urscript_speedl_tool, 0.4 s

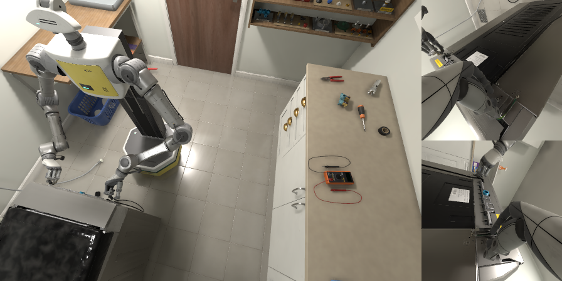R -901 1098 255, -5 24 -97, 87 -47 -16, 5, tips 17 35 123, 18 66 124, 7 47 79, -11 43 71. L -529 1096 170, -2 24 -97, 88 -45 -13, 4, tips 17 -36 122, 18 -66 124, 7 -47 80, -11 -43 71. Base. Camera 1090, 1 90 44, 100 -1 0

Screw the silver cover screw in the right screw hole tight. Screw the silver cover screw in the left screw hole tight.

speedl(in_tool([0.003, 0.004, 0.001, 0.52, 0.09, -1.71]), a=5) # right
rq_move(242) # right
set_thumb([0.000, 0.000, 0.000]) # right
set_index([0.000, 0.000, 0.000]) # right
set_middle([0.000, 0.000, 0.000]) # right
set_ring([0.000, 0.000, 0.000]) # right
speedl(in_tool([0.002, 0.007, 0.001, 0.52, 0.11, -1.67]), a=5) # left
rq_move(244) # left
set_thumb([0.000, 0.000, 0.000]) # left
set_index([0.000, 0.000, 0.000]) # left
set_middle([0.000, 0.000, 0.000]) # left
set_ring([0.000, 0.000, 0.000]) # left
set_base([0.000, 0.000, 0.000])
